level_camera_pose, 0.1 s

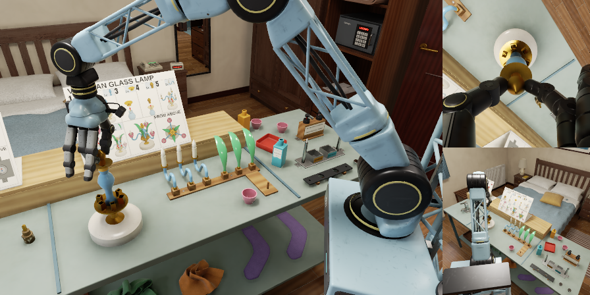R -341 504 759, 2 100 -1, -25 -1 -97, 22, tips 0 -24 175, 30 103 174, 0 21 177, -30 95 177. Base. Camera 1651, 1 54 84, 100 -1 0
R415626440502600499475499403022t500500500i500500500m500500500r500500500 B500500500

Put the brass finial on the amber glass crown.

R415626439501600499439500421008t500510496i500505496m500485495
